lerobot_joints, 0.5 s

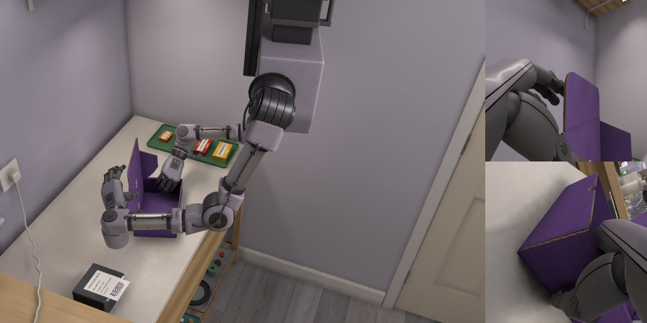R joints -8 -6 91 45 -68 -117, 388 -95 18, 46 15 -88, -9 99 12, 4, tips 15 33 124, 21 52 124, 5 52 124, -11 53 121, -30 55 109. L joints 16 12 70 110 -84 -59, 471 95 224, -18 -91 -37, -56 41 -72, 85, tips 15 3 125, 25 -97 126, 5 -97 126, -15 -97 121, -38 -95 107. Torso joints 679. Base. Camera 112 1337 1380, -1 -77 -64, -100 -5 7
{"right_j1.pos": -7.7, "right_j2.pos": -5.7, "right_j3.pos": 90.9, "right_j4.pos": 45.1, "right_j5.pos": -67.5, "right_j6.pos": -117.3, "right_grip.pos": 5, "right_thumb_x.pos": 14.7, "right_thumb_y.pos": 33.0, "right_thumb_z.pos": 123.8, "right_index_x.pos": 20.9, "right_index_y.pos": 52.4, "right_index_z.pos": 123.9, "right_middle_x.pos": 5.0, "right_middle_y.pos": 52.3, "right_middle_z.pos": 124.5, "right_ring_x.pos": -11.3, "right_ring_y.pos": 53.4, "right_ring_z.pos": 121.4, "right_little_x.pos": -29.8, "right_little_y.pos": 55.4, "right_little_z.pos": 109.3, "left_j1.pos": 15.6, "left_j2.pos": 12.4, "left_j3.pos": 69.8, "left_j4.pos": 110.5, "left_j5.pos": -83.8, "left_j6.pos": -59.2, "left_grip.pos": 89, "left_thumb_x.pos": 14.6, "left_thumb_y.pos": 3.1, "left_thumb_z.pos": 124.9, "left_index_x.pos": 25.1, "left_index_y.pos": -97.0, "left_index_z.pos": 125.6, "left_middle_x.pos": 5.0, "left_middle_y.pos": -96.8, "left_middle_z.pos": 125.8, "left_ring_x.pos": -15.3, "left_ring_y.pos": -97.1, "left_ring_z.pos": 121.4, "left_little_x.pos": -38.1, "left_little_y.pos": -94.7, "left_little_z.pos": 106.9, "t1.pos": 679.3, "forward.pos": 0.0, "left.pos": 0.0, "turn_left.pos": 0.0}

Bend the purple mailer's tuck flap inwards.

{"right_j1.pos": -6.9, "right_j2.pos": -5.5, "right_j3.pos": 87.8, "right_j4.pos": 45.2, "right_j5.pos": -66.0, "right_j6.pos": -118.7, "right_grip.pos": 0, "right_thumb_x.pos": 17.8, "right_thumb_y.pos": 60.0, "right_thumb_z.pos": 112.4, "right_index_x.pos": 19.9, "right_index_y.pos": 40.6, "right_index_z.pos": 118.6, "right_middle_x.pos": 5.0, "right_middle_y.pos": 47.1, "right_middle_z.pos": 122.1, "right_ring_x.pos": -11.4, "right_ring_y.pos": 51.0, "right_ring_z.pos": 120.3, "right_little_x.pos": -29.8, "right_little_y.pos": 54.5, "right_little_z.pos": 109.1, "left_j1.pos": 13.1, "left_j2.pos": 10.8, "left_j3.pos": 74.8, "left_j4.pos": 110.2, "left_j5.pos": -84.2, "left_j6.pos": -73.0, "left_grip.pos": 50, "left_thumb_x.pos": 15.8, "left_thumb_y.pos": -27.9, "left_thumb_z.pos": 124.9, "left_index_x.pos": 23.9, "left_index_y.pos": -80.2, "left_index_z.pos": 126.8, "left_middle_x.pos": 5.0, "left_middle_y.pos": -87.7, "left_middle_z.pos": 125.8, "left_ring_x.pos": -15.3, "left_ring_y.pos": -94.1, "left_ring_z.pos": 121.4, "left_little_x.pos": -38.1, "left_little_y.pos": -92.6, "left_little_z.pos": 107.9, "t1.pos": 677.7, "forward.pos": 0.0, "left.pos": 0.0, "turn_left.pos": 0.0}
